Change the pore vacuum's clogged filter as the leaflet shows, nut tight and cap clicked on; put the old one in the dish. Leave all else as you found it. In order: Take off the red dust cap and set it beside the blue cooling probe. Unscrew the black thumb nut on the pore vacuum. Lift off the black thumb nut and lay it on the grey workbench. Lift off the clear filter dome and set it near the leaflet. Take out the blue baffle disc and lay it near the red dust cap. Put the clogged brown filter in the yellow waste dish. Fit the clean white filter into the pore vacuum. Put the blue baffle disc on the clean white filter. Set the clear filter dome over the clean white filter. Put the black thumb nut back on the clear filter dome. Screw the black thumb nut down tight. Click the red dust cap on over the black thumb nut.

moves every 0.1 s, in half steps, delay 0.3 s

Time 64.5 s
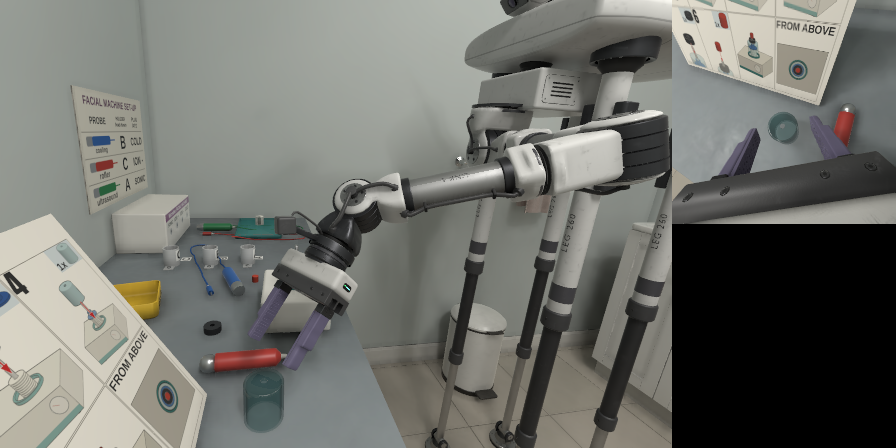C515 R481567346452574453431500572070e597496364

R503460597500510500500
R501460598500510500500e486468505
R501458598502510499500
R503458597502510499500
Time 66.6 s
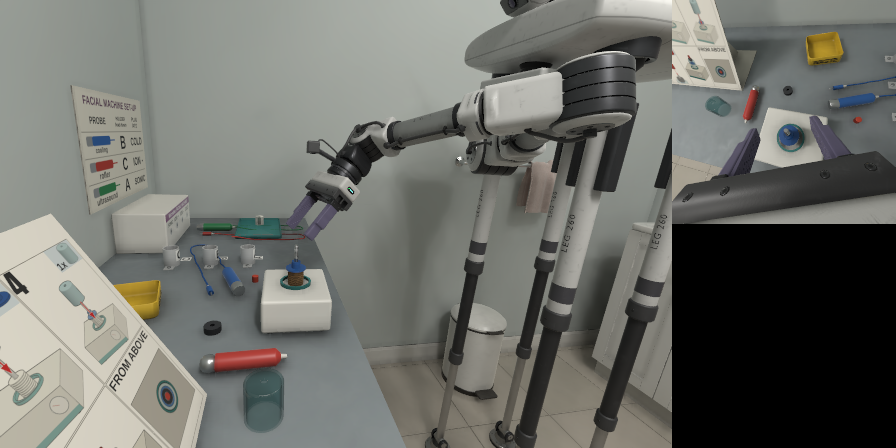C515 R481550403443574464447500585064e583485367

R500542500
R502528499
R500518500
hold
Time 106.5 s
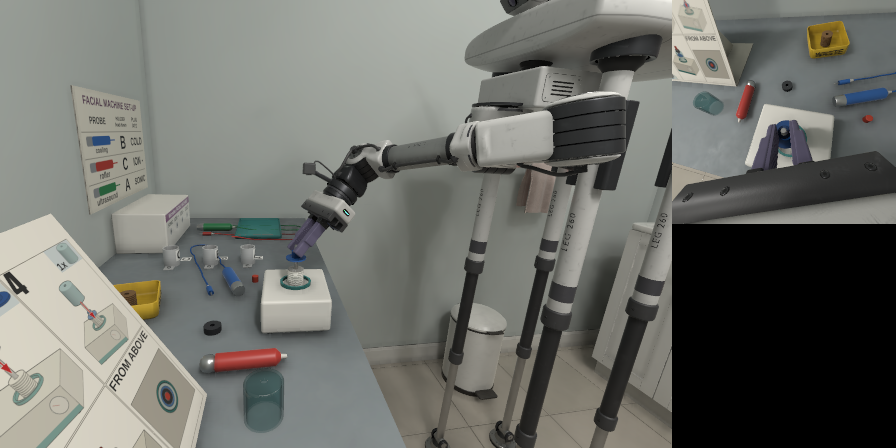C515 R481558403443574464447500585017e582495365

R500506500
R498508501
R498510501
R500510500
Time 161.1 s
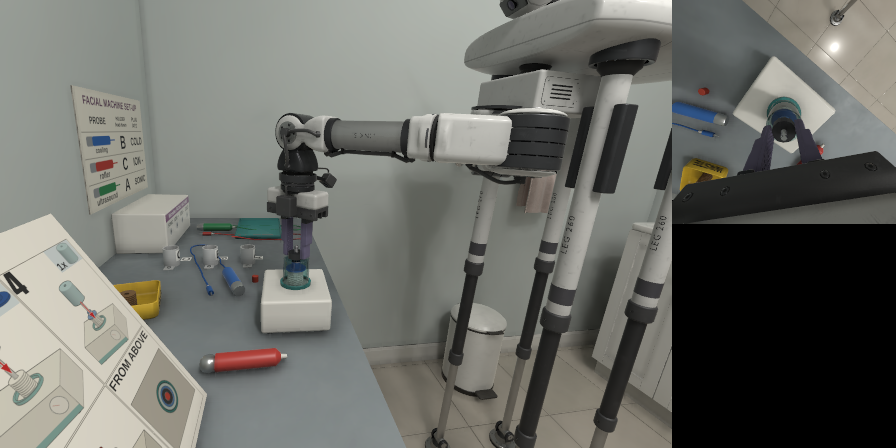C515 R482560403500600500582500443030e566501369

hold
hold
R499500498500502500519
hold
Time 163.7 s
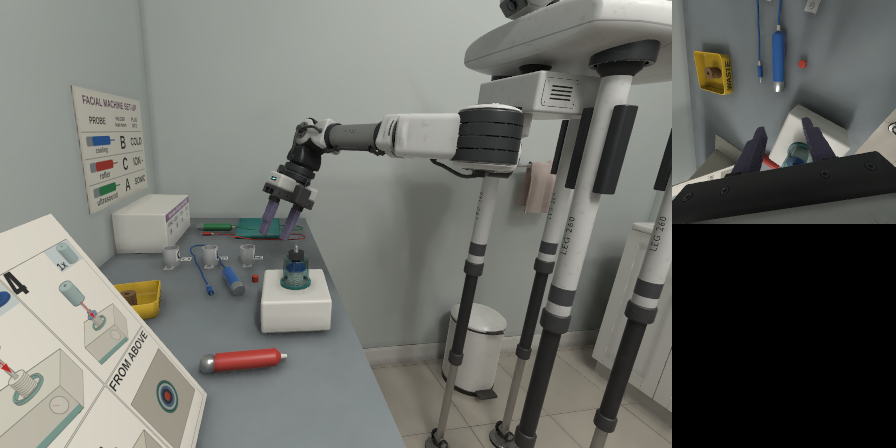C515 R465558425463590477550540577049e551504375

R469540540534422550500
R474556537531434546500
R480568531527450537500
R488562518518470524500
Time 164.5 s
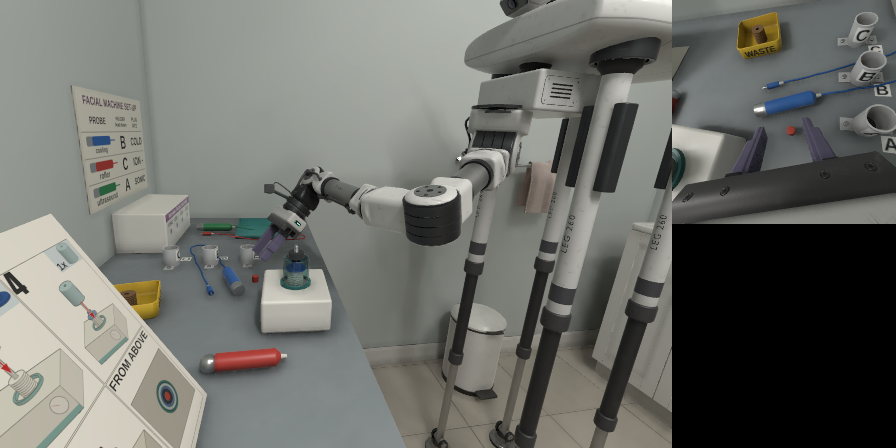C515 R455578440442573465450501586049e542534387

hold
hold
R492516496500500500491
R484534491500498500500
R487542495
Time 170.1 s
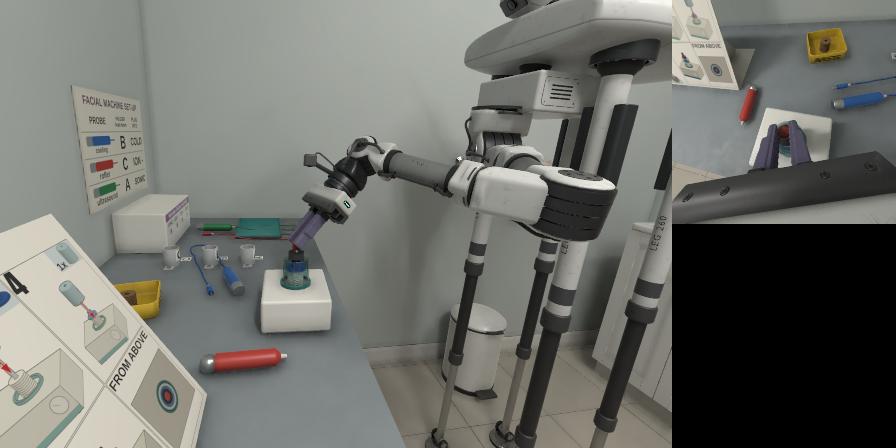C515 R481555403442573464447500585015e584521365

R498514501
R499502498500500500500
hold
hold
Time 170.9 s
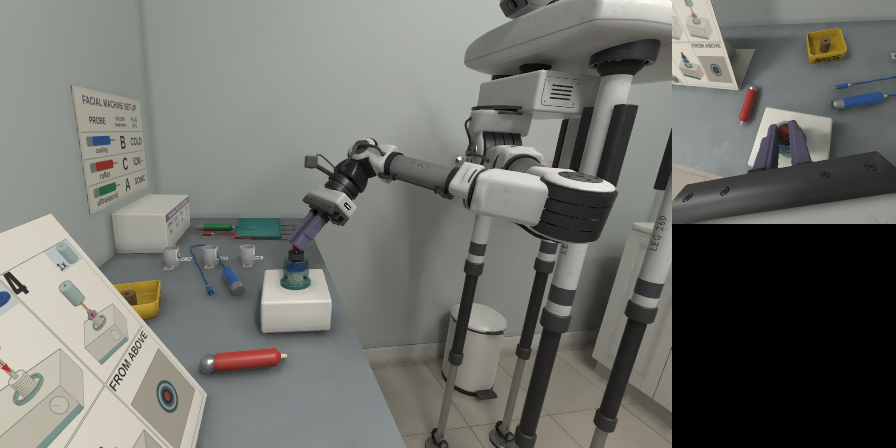C515 R481555403441572463447500585015e584521365

hold
hold
R499502498502500499500
hold
hold
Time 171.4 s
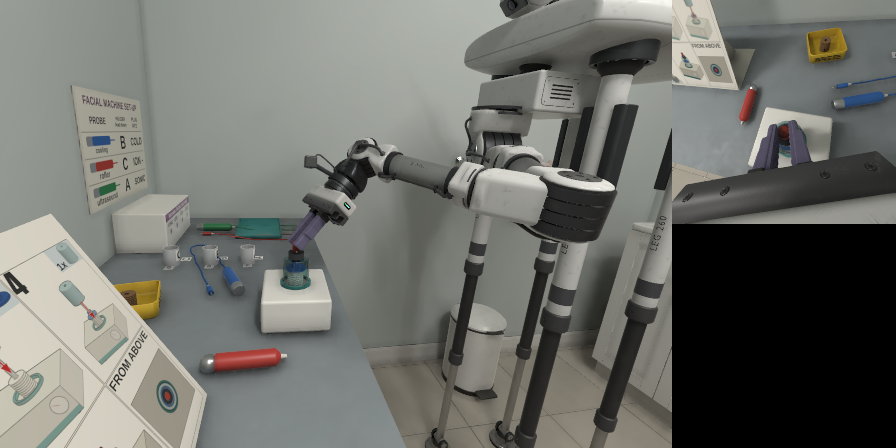C515 R481555403442572463447500585023e584521365

hold
R502490503
R509472506
R522454514
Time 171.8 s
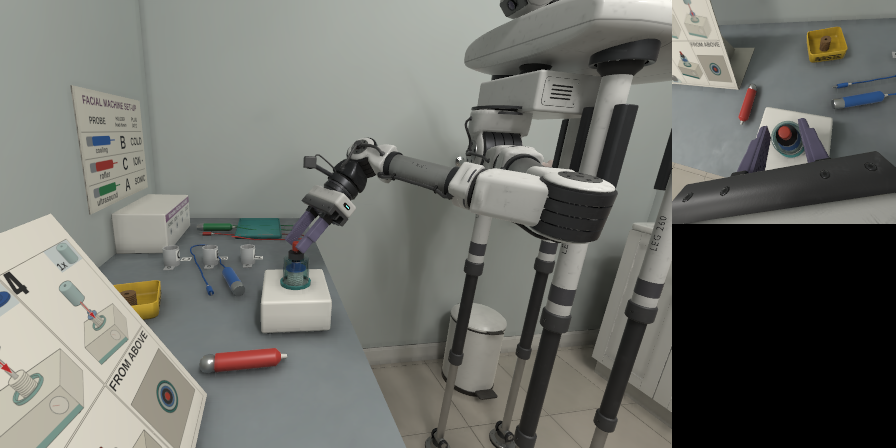C515 R481555403442573464447500585040e584521365

R536442521
R545438527
R549440530
R542450527
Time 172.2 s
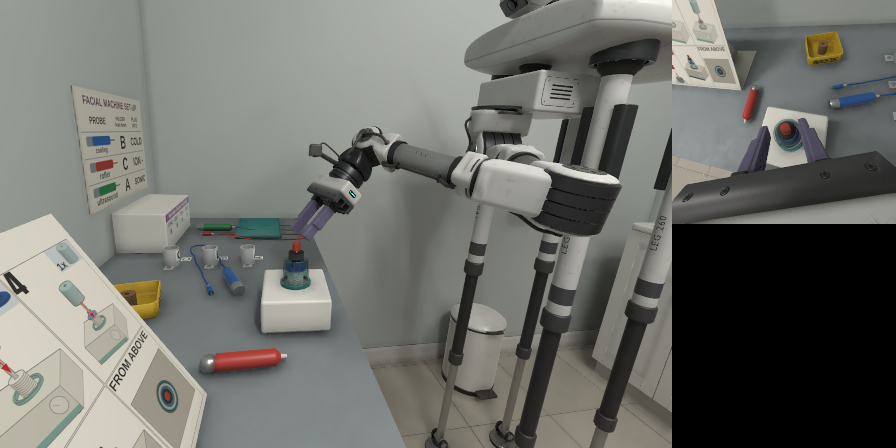C515 R485546406442573464447499585040e585517365

R530466519
R516480509
hold
R501500502
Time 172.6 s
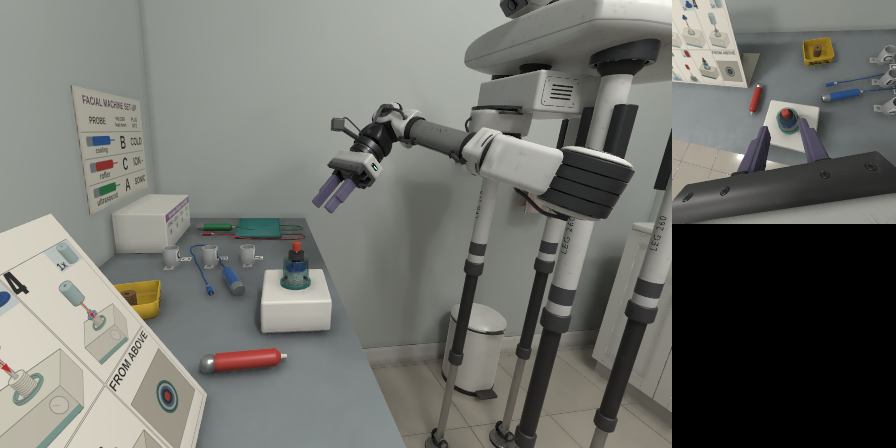C515 R494535411442573464447499585040e586512364

hold
hold
hold
hold
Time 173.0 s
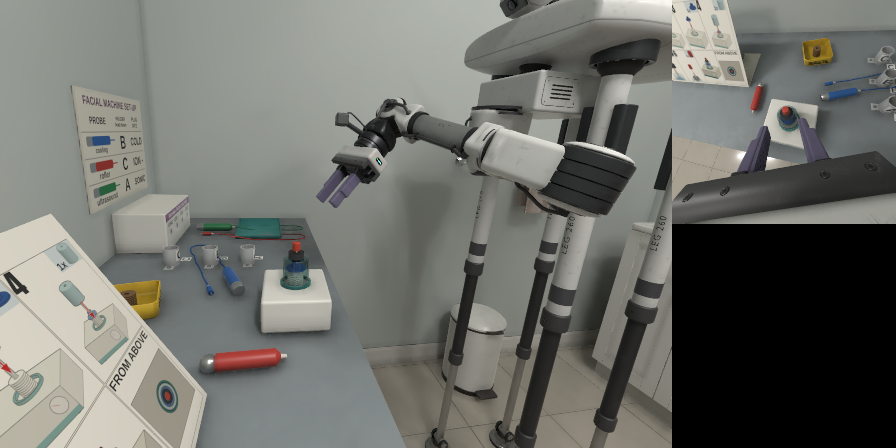C515 R495534412442573464447499585040e586511364

hold
hold
hold
hold
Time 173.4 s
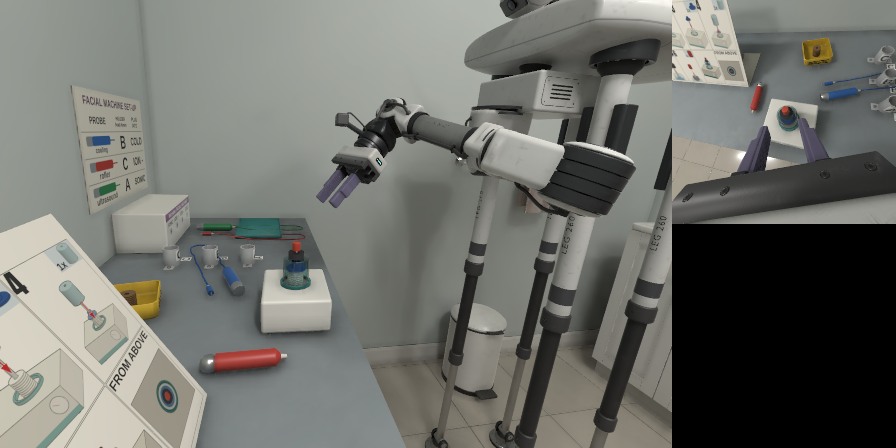C515 R495534412442573464447499585040e586511364

hold
hold
hold
hold
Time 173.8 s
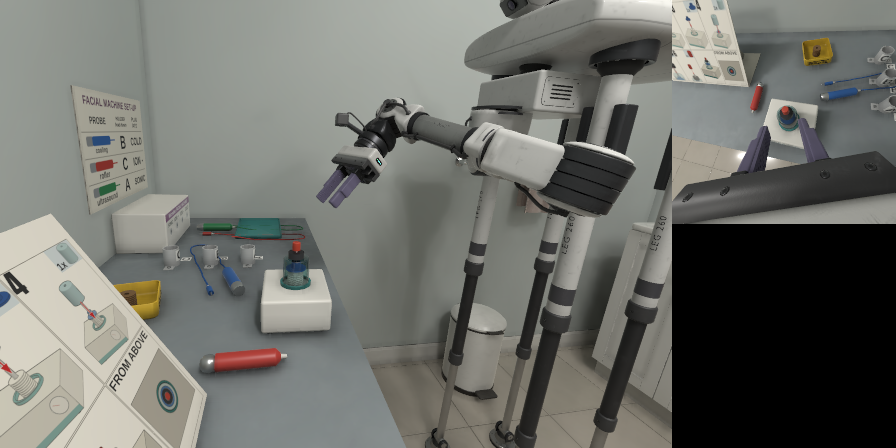C515 R495534412442573464447499585040e586511364

done
